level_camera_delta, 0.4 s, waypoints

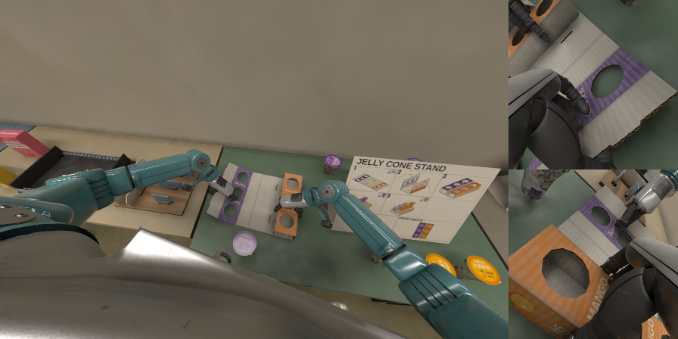R 127 635 263, -2 100 1, -96 -2 27, 56, tips 14 -4 125, 16 90 128, 6 45 63. L -133 649 333, -20 98 5, -95 -20 25, 29, tips 16 -15 108, 17 -74 106, 6 -43 75. Base. Head 19 53. Camera 667, 0 80 60, 100 0 0

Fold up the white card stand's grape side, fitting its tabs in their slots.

R499508498499500498485t502533502i501477500 L500498500508500531501t499497498i498493504m500500500 B500499500
